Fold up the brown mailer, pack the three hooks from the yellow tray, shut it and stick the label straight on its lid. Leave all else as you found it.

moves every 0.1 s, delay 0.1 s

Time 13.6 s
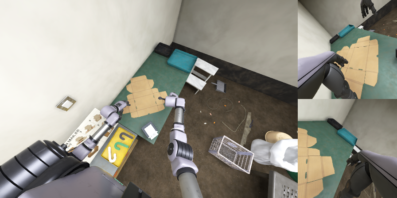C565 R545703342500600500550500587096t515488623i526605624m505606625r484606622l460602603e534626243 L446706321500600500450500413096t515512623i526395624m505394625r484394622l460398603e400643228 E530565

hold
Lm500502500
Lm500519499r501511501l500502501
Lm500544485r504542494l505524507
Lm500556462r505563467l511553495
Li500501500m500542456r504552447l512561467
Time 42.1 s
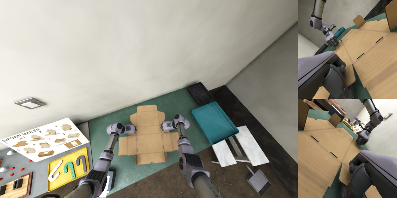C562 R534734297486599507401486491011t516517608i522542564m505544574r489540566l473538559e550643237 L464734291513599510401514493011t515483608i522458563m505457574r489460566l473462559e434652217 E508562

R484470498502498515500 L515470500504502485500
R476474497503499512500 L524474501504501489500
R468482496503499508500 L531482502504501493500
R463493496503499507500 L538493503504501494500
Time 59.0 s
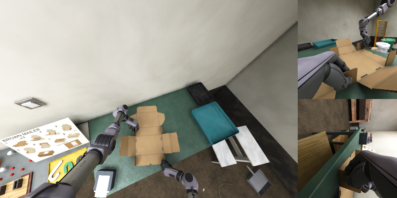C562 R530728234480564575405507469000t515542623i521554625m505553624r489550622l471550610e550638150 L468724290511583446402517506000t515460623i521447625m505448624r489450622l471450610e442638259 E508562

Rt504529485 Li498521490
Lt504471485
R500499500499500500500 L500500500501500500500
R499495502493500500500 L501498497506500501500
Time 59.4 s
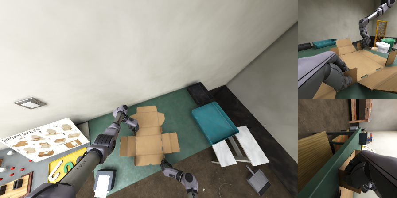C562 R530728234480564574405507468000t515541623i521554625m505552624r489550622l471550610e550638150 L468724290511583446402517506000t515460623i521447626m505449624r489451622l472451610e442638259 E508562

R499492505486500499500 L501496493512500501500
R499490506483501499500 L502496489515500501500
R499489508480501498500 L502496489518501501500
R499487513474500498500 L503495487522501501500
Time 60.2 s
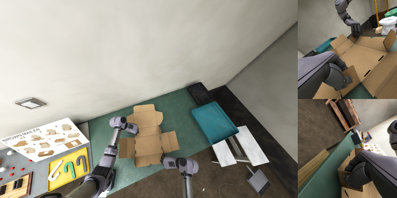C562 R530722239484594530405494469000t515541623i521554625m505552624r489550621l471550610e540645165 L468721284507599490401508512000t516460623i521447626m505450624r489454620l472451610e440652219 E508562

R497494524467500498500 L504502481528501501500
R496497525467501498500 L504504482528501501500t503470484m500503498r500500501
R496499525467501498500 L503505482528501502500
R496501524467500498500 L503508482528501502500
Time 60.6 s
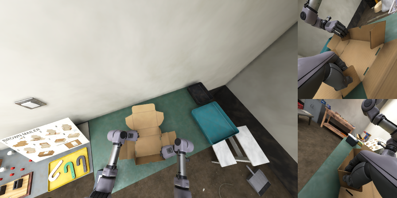C562 R530720247488597479405483475000t515541623i521554625m505552624r489550622l471550610e538651198 L469721278505594533401500514000t516461623i521447626m505450623r489454621l472451610e444649190 E508562

R496503522470500498500 L503510483526501502500t503470485m500503499r500502499
R497504519474501499500 L502511486522501502500
R497505516477501499500 L502512488519501501500
R498504513482500499500 L501512491515501501500
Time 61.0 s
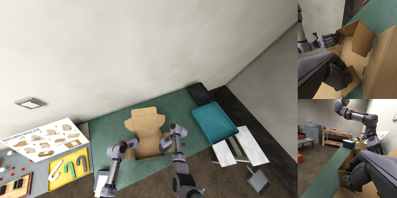C562 R529721252490584446404478482000t515541623i521554625m505552624r489550622l471551610e541649218 L470722274502580560401493513000t516460623i521447626m505450623r489454621l472451610e446645179 E508562

R498502508490500499500 L500510495509501501500
Lt504469484i498520490m500505497
hold
Rm500494497r500494497
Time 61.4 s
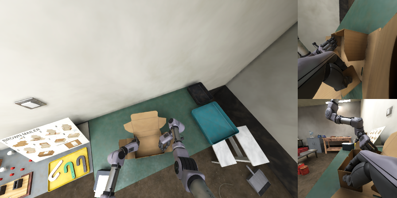C562 R529721255492573432404477486000t515541623i521554625m505552624r489550622l471550610e544644233 L470723272501570571401490512000t516460623i521447626m505450623r489454621l472451610e445643174 E508562

hold
hold
R498500501500501501500 L501506502
R499500502 L502506504 B498499503
R500500504500502501500 L503506508500502500500 B496498507
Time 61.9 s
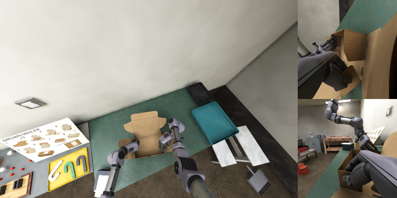C562 R529721255491573433404476487000t515541623i521554625m505552624r489550622l471550610e544644233 L470723272502570571401490512000t516460623i521447626m505450623r489454621l472451610e445643174 E508562

R500500505500503501500 L504506511500503500500 B493496512
R501500507500504501500 L505506514500504500500 B491494515
R501500508500504500500 L505507516500504500500 B489493518
R502500509500505500500 L506506518500505500500 B488492520
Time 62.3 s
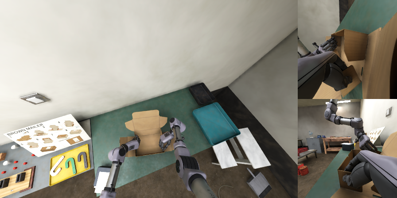C562 R530721257489573433403476490000t515541623i521554625m505552624r489550622l471551610e546644235 L471723276504570571402490516000t516460623i521446626m505450623r489454621l472451610e445644178 E508562

R503500509501505501500t504529486r501493496 L508506519500505500500 B487492522
R503500509501505501500 L508506519500505500500 B487491523
R503500509500505500500 L508506518500505500500 B488492522
R503500508500505500500 L508506516500505500500 B489492519
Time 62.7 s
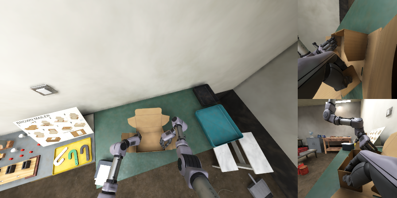C562 R531721260485574434403476496000t515541623i521554625m505552624r489550621l471550610e548643237 L474723283509570571403490522000t516460623i521446626m505450623r489454621l472451610e445647185 E508562

R502500507500504501500 L507506514500504500500 B491494516
R502500506500503501500 L506506512500503500500 B492495514
R501500505 L505506509 B494496510
R500500503501502500500 B497498505
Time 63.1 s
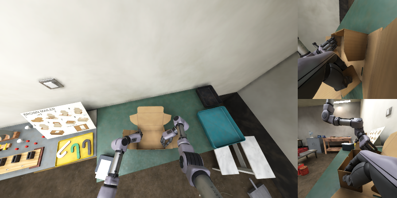C562 R532721263482573434403476500000t515541624i521554625m505552624r489550621l471550610e550642239 L476723288512570570404490526000t516460623i521446626m505450623r489454621l472451610e446649191 E508562

L502506502499501500500
hold
hold
L501506502500501500500
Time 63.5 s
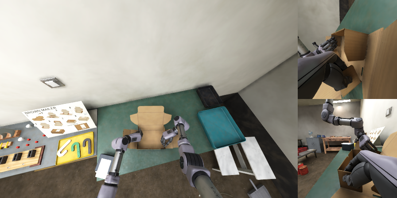C562 R532721263481574435403476501000t515541624i521554625m505552624r489550621l471550610e551642238 L476723288512571570404490526000t516460623i521446626m505450623r489454621l472451610e447649191 E508562

hold
hold
R500500500500500500500 L500500500500500500500
R499500501501498500500 L499502498502498500500
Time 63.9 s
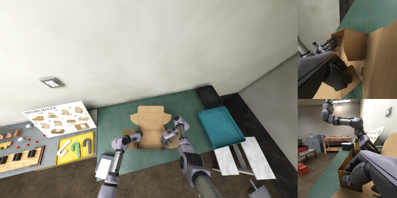C562 R532721263481574435403476501000t515541624i521554625m505552624r489550621l471550610e551642238 L476723288512570570404490526000t516460623i521446626m505450623r489454621l472451610e447649191 E508562

R497501502503494500500 L497506494506495500500
R496501503504493501500 L495510489510494500500
R497501503503495501500 L495513487513495500500
R498501502501497501500 L497513487513497501500
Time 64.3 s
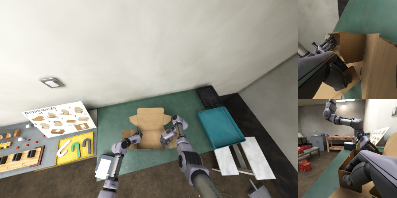C562 R532721263486576436403476493000t515541623i521554625m505552624r489550621l471550610e549641240 L475724286507561579402488518000t515460623i521447626m505449623r489453622l472451610e446647185 E508562

R498501502500499500500 L499512490513498501500i498520491r500504498
L499509494510499501500
L498507496505500501500
hold
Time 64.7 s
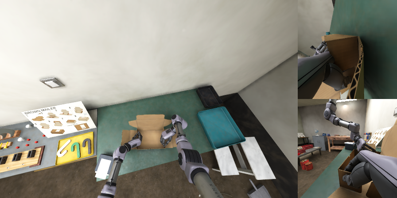C562 R532722264487576436403477492000t515541624i521554625m505552624r489550621l471550610e549640242 L475725284504550586402485513000t515460623i521447626m505449623r489453622l472451610e444647182 E508562

hold
hold
hold
R498502501501499501500 L498507496499499500500
R499502502501497501500 L498507496496498500500
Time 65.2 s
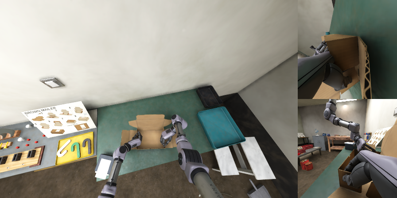C562 R532722264487576436403477492000t515541624i521554625m505552624r489550621l471550610e549640242 L474726284504551586402485513000t515460623i521447626m505449623r489453622l472451610e445646182 E508562

R499502502t504528486i498479490 L499508495500499500500
R498502501500499500500 L498508496505500501500
L498508496505500501500
Rt503527486
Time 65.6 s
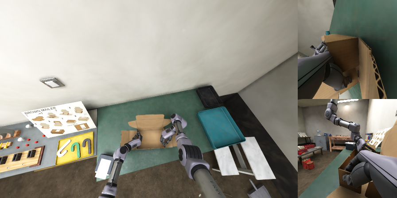C562 R533722265489576436403476489000t516542623i521555626m505552624r489549621l471550610e549636247 L474726283502552586402485511000t515460623i521447626m505449623r489453621l472451610e445646182 E508562

hold
hold
hold
R497502500500499500500t502526487i498478489r500495497 L498507496498501500500
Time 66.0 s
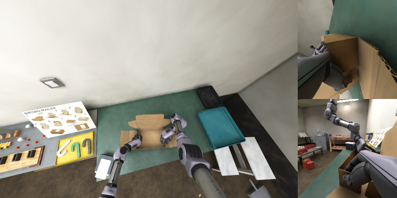C562 R533722265489576436403476489000t516542623i521555626m505552624r489549621l471550610e549636248 L474726283501551586402485510000t515460623i521447626m505449623r489453621l472451610e446646181 E508562

R497501500500498500500e501482523 L497507496495499500500
Re500488514 L497507496500499500500
Re499500499 L498508496507500500500
R498501497 L498508496507501501500
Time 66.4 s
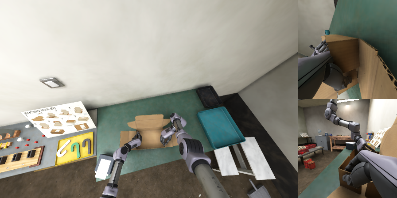C562 R532722266490576436404477487000t516542623i521555626m505552624r489548620l471550610e549632253 L474727283500555584401486509000t515460623i521447626m505450623r489453621l472451610e446646181 E508562

hold
Rt502527487i498478489r500497498
hold
hold
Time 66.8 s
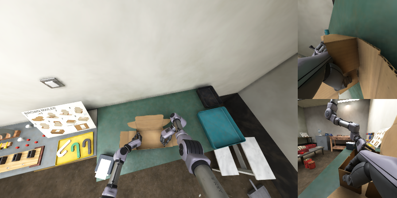C562 R532722266490576436404477487000t516542623i521555626m505552624r489548620l471550610e549632252 L474726283499552586401485508000t515460623i521447626m505449623r489453622l472451610e446646180 E508562

hold
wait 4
R499501498 L499500499500500500500 B500500501
R499501498500501500500e500506492 L499500500500501500500 B499498504
R499501498500502500500e500510487 L501501502502502500500 B498496507
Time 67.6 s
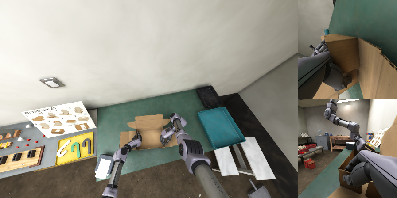C562 R533721266490576436404477488000t516541623i521555625m505552624r489549620l471550610e549633251 L474726283499553584401485508000t515460623i521447626m505449624r489453622l472451610e447646181 E508562

R499501498500503500500 L501503503502503500500 B498494511
R500501498500503500500 L503503505501504500500 B498493515
R500501498500504500500t501527487i498478489r500497499 L503502507501504500500 B497491518
R501501498500504500500 L503502508501504500500 B496490520
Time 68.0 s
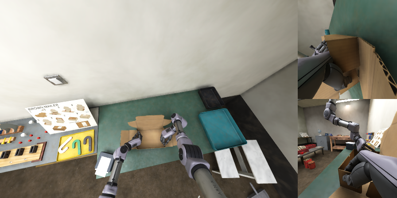C562 R533721266488576436403477491000t516541624i521554625m505552624r489549620l471550610e549636247 L474726285502552585402485512000t515460623i521447626m505449624r489453622l472451610e445646183 E508562

R501501498500505501500 L503503508500505500500 B495489522
R501501498500505501500 L504503509500505501500 B496488523
R501501498500505500500 L504503508500505501500 B496488522
R501501498500504500500 L504503508500505500500 B496489522
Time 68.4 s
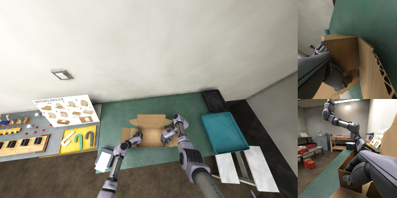C562 R533721266483576437403476497000t515541624i521554625m505552624r489549620l471550610e550640242 L476726288507552585403485517000t515460623i521447626m505449624r489453621l472451610e444648187 E508562

R501501499500504500500 L503503507500505500500 B496490520
R501502499500504500500 L503503506500504500500 B497491518
R501502499500504500500 L503502505500503500500 B497492515
R501501499 L502502504500503500500 B498494511
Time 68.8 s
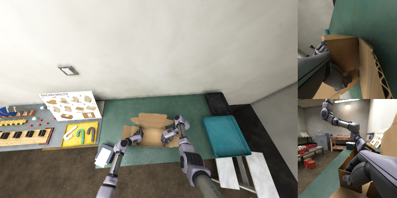C562 R533721266480576438403477503000t515541624i521554625m505552624r489549620l471550610e551642238 L478726292512552584404485523000t516460623i521447626m505449624r489453621l472451610e444649191 E508562

L502503502 B498497507
R501501499499501500500
hold
hold
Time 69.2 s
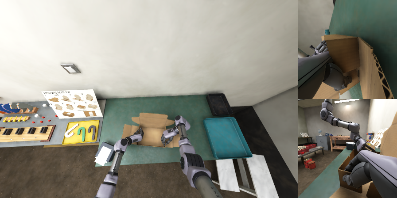C562 R533721266479576438403477504000t515541624i521554625m505552624r489549620l471550610e552642237 L478726292514552584404485525000t516460623i521447626m505449624r489453621l472451610e444650192 E508562

hold
R500501500 L500502499499500500500
R500501501 L499504498498500500500
R500502502 L499506497
R500502502 L499507497500500500500
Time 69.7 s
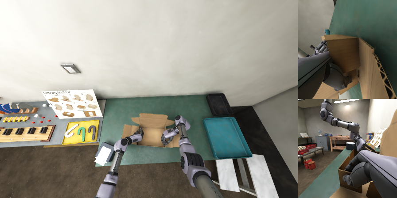C562 R533721266479576438403477504000t515541624i521554625m505552624r489549620l471550610e552642238 L478726292514553583404486525000t515460623i521447626m505449624r489453621l472451610e444650192 E508562

R500502502
L499506498
hold
hold
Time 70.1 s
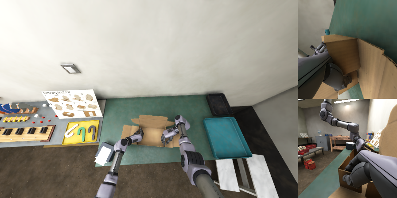C562 R533722266479575438403477504000t515541624i521554625m505552624r489549620l471550610e552641240 L478727292513553584404486524000t515460623i521447626m505449623r489453621l472451610e444650192 E508562

Rt502526487i498477488 L499505498
hold
Lt503470485
hold
L499505498501501500500
L499506498503501500500
L499506498504500500500
